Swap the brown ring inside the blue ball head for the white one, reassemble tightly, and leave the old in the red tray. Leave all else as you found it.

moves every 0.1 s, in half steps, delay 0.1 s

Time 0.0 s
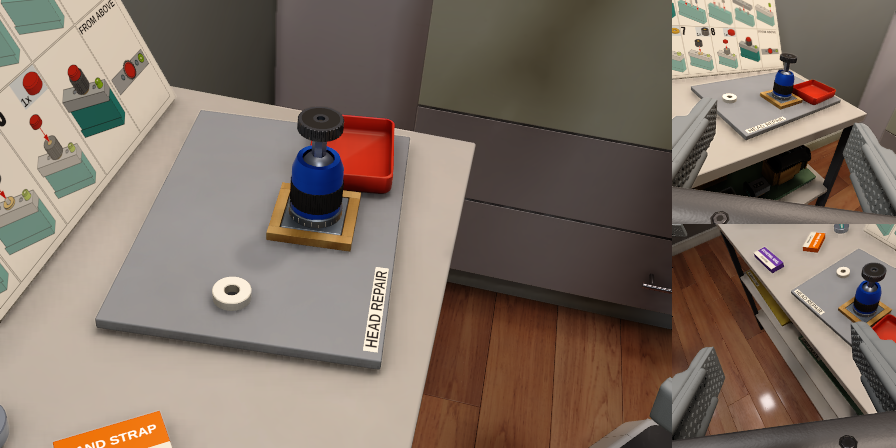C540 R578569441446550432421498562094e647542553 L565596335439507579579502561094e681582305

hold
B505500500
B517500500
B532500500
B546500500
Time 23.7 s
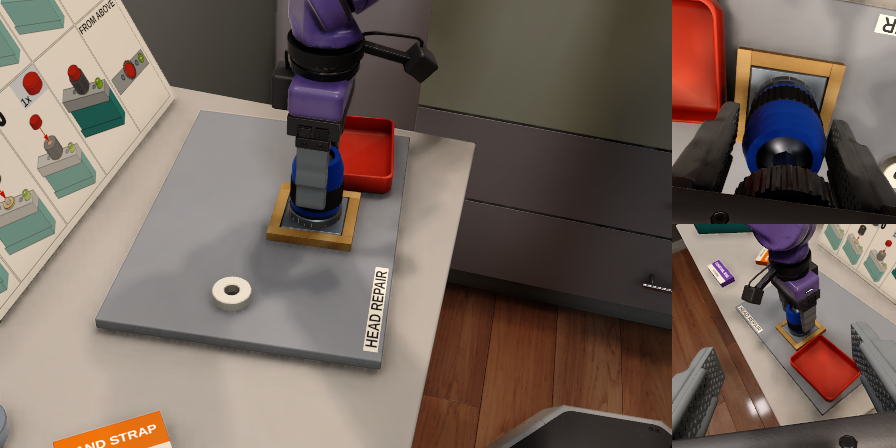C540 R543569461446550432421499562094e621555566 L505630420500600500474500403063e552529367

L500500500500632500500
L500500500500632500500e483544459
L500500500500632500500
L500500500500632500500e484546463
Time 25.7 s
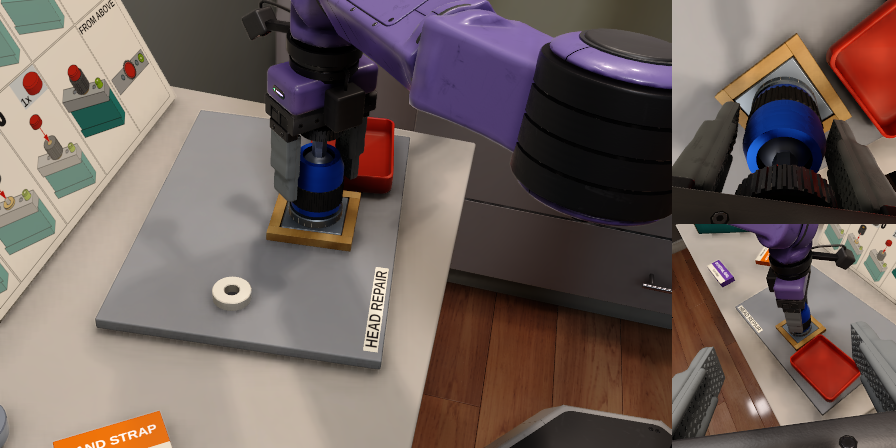C540 R543569461446550432421499562094e621555566 L505630420500600500587500550063e543562346

L500500500500570500500
L500500500500538500500
hold
hold
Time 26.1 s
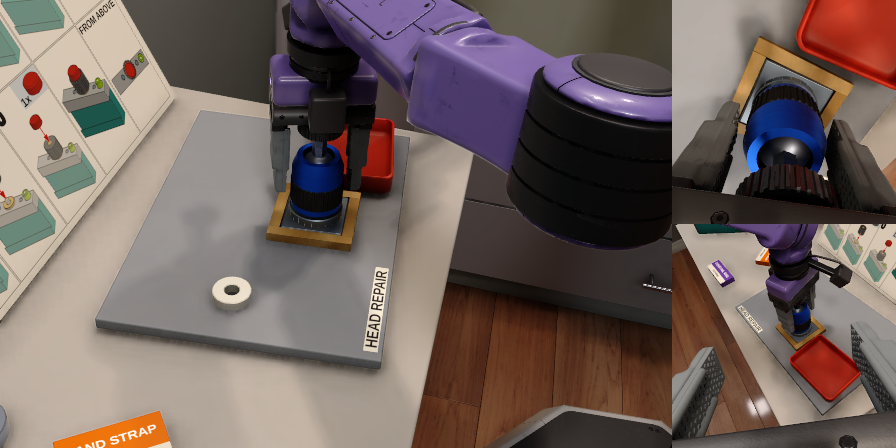C540 R543569461446550432421499562094e621555566 L505630420500600500599500512063e543566345

L500500500500500500460
L500500500500498500460
L502500500500498500460
L500500500500500500490
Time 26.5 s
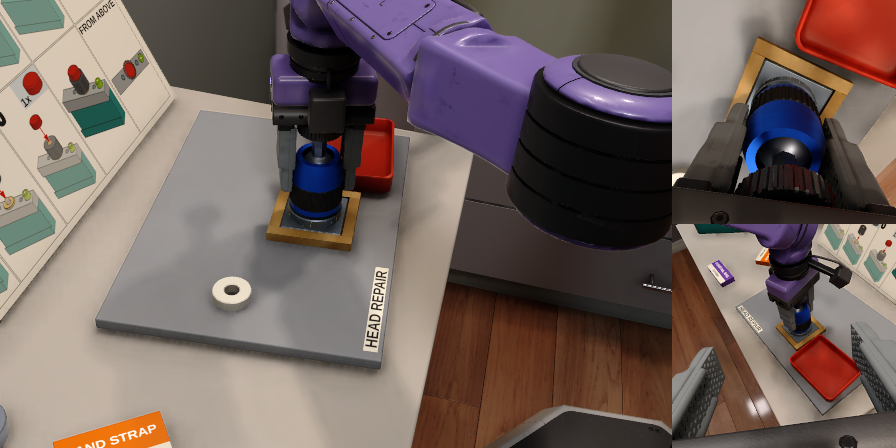C540 R543569461446550432421498562094e621555566 L505630420500600500599500512051e543566345

L500500500500488500490
L500500500500468500490
L500500500500436500500e500490502
L500500500500406500500
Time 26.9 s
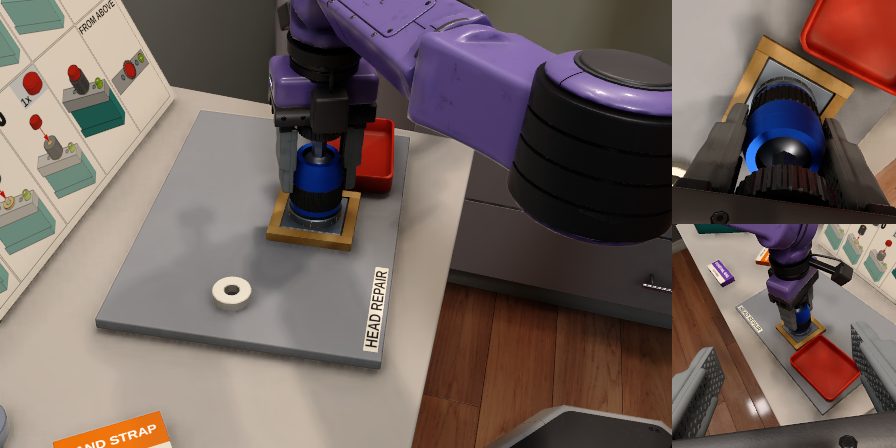C540 R543569461446550432421499562094e621555566 L505630420500600500597500523051e543565345

L500500500500382500500
L500500500500372500500e504468506
L500500500500368500500
L502500500500368500500
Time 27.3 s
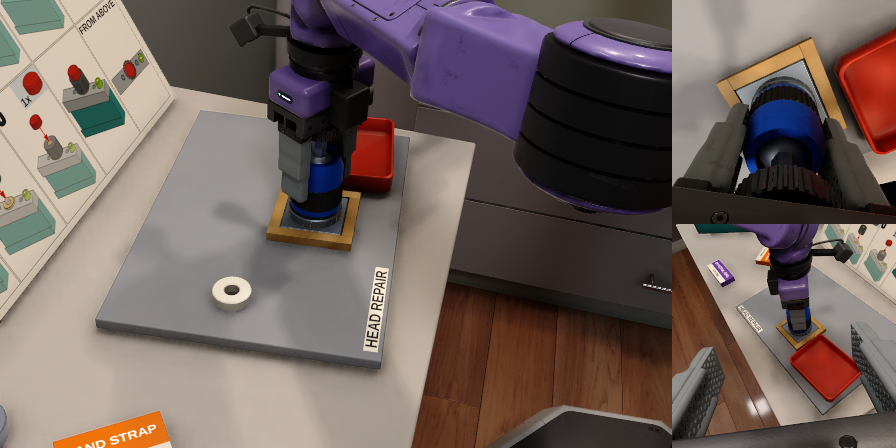C540 R543569461446550432421499562094e621555566 L505630420500600500562500579051e543561346

L502500500500368500500e506468506
L502500500500368500500
L500500500500366500500
L500500500500366500500e507464512
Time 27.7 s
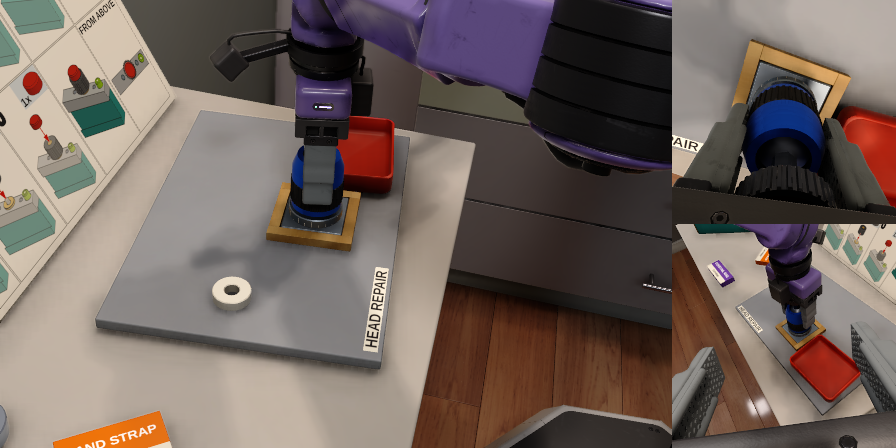C540 R543569461446550432421499562094e621555566 L505630420500600500488500599051e544555348

L500500500500366500500
L500500500500368500500
L500500500500368500500e509462519
L500500500500368502500
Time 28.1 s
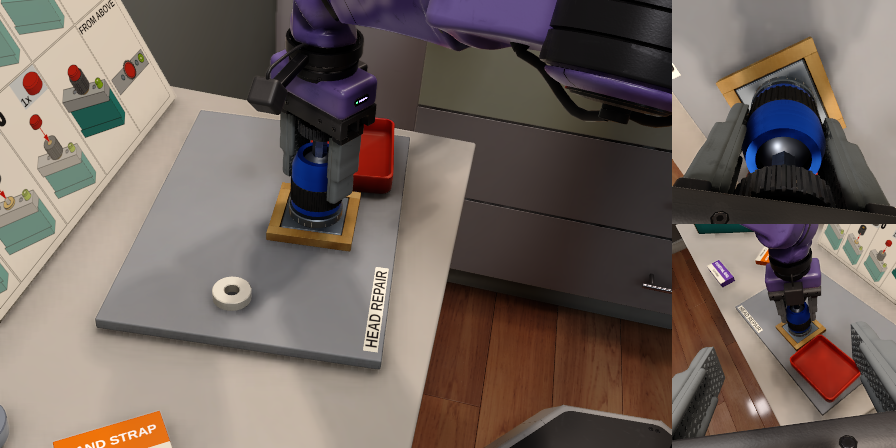C540 R543569461446550432421498562094e621555566 L505630420500600500421500561051e545549351

L500500500500368502500
L500500500500368500500e510460527
L500500500500368500500
L500500500500366500500e512462531
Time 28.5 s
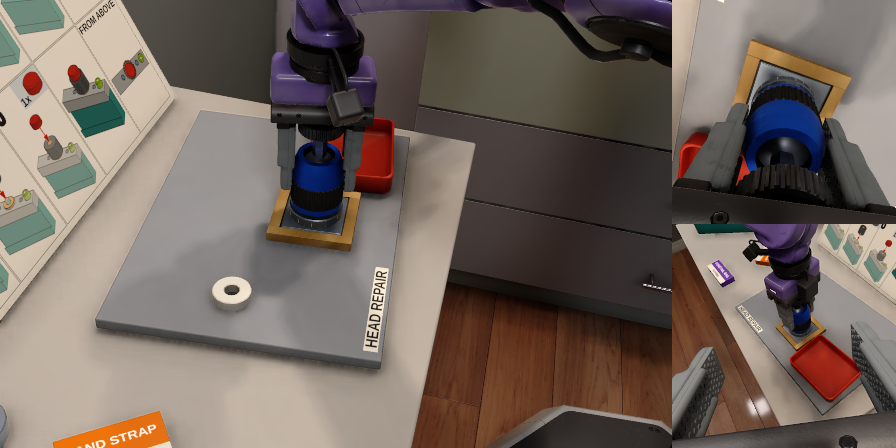C540 R543569461446550432421498562094e621555566 L505630420500600500401500488051e547541355

L500500500500366500500
L498500500500368500500
L498500500500368500500e519460543
L498500500498368500500
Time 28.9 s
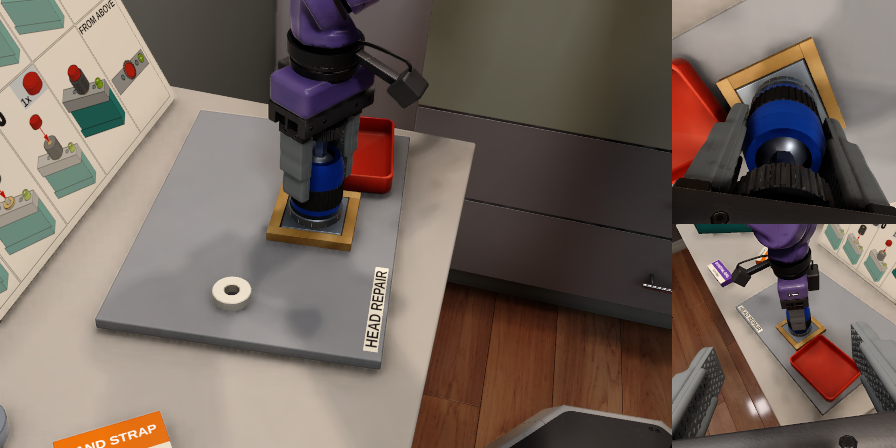C540 R543569461446550432421499562094e621555566 L505630420500600501439501421051e550534361

L500500500498368500500e521464547
L500500500500368500500
L500500500500368500500
L500500500500368500500e524470556
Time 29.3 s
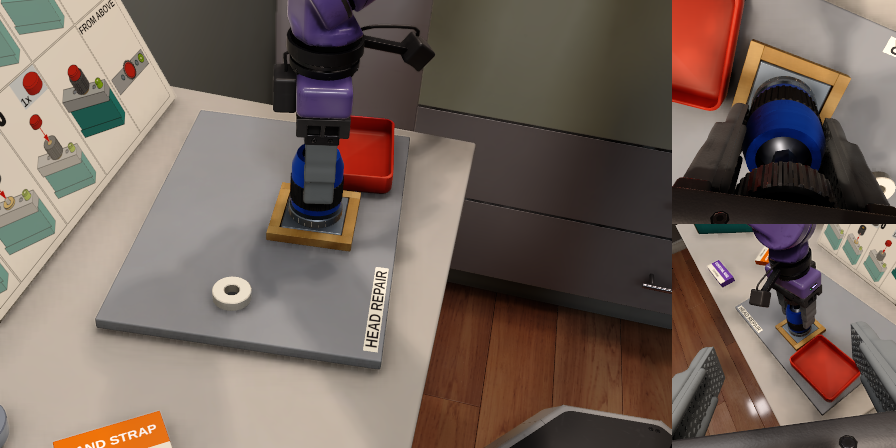C540 R543569461446550432421498562094e621555566 L505630420500600500513500401051e553528369

L498500498500368500500
L498500498500368500500
L500500498500368500500e524482558
L500500500500368500500
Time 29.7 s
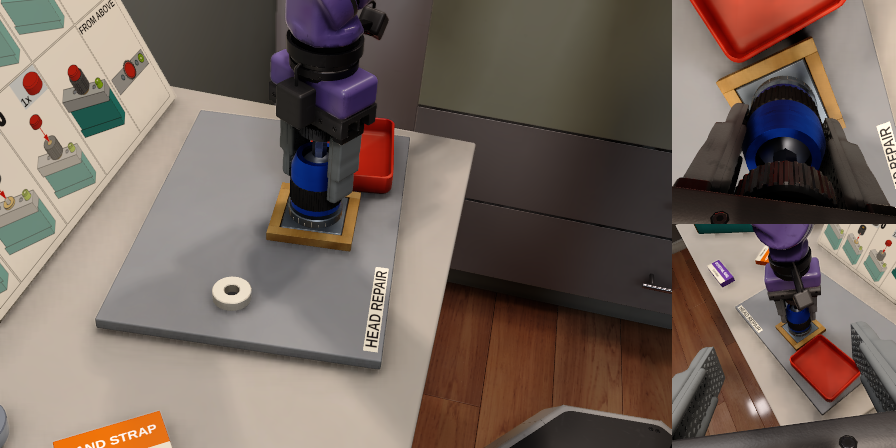C540 R543569461446550432421499562094e621555566 L505630420500600500579500439051e558523379

L500500500500378500500
L500498500500400500500
L500498500500432500500
L500496500500464500500
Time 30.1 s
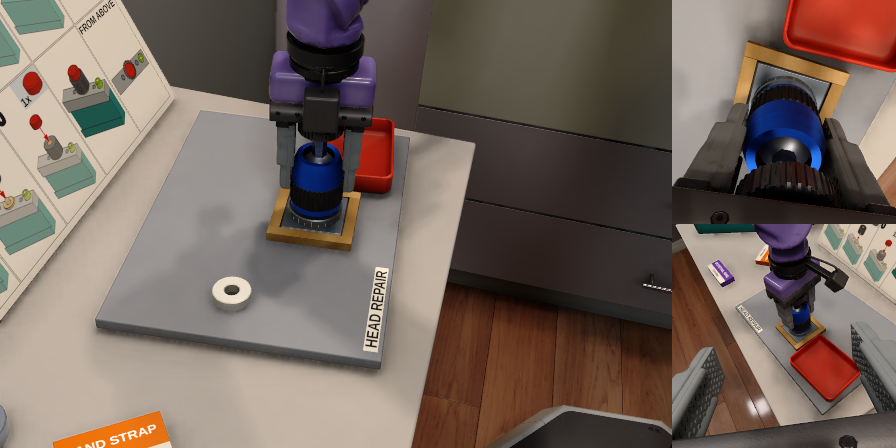C540 R543569461446550432421499562094e621555566 L505630420500600500600500503051e562521389

L500494500
L500492500
L500492500
L500494500500500500500e498498494
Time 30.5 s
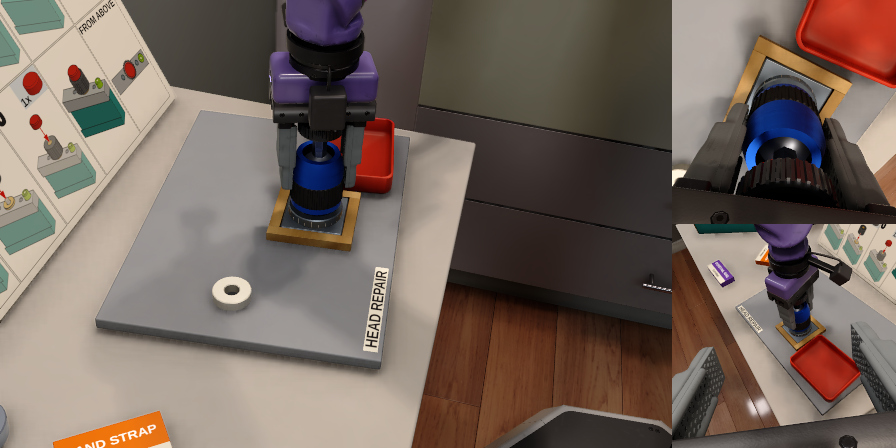C540 R543569461446550432421499562094e621555566 L505629420500600500599500514051e563520391

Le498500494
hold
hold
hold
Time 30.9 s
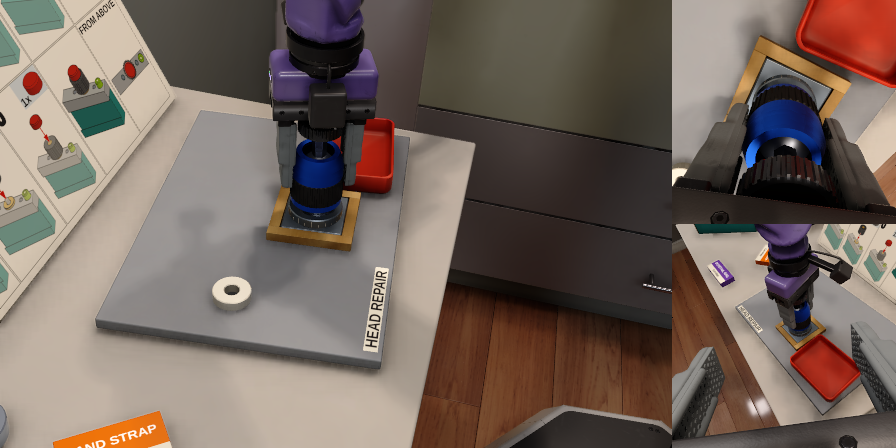C540 R543569461446550432421499562094e621555566 L505628420500600500599500514051e563520390

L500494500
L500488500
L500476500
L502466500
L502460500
